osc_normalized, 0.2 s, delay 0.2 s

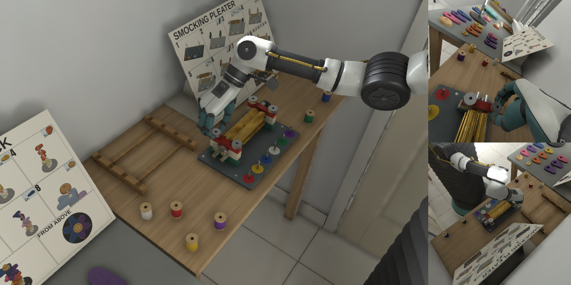R 597 -325 95, 4 3 -100, 70 71 4, 22, tips 15 28 124, 24 66 125, 6 64 125, -10 40 66, -22 39 60. Base. Camera 536 402 789, 6 -70 -71, -99 -12 3

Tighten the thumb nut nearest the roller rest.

[0.000, 0.000, 0.000, 0.000, 0.000, 0.000, 0.91, 0.006, 0.063, -0.026, -0.004, -0.033, -0.012, 0.000, -0.025, -0.011, 0.000, 0.000, -0.006, 0.003, 0.000, -0.006, 0.000, 0.000, 0.000]
